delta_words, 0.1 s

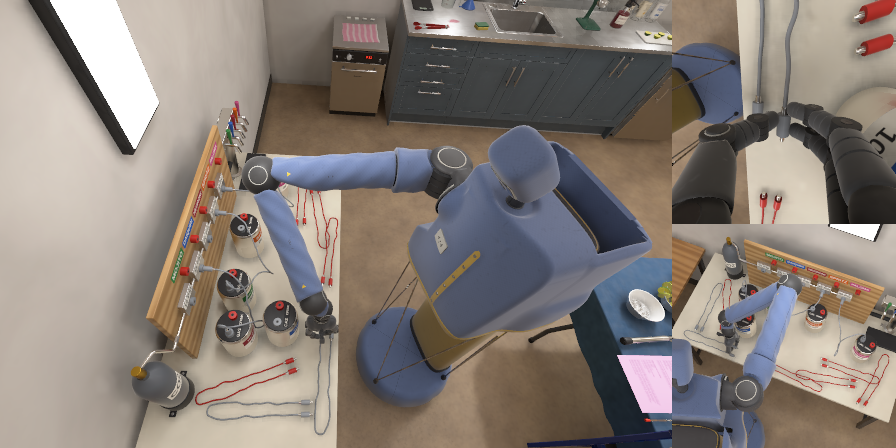R 23 1398 432, 1 100 0, -100 1 1, 9, tips 0 -17 175, 15 12 178, -15 17 177. Base. Camera 1460, 5 82 57, 100 -6 0

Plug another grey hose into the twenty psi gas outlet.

R right 1 up 11 away 2 tipaway 2 cw 6 tipleft 1 close 9t500524489i500481491m500481492 B500500500
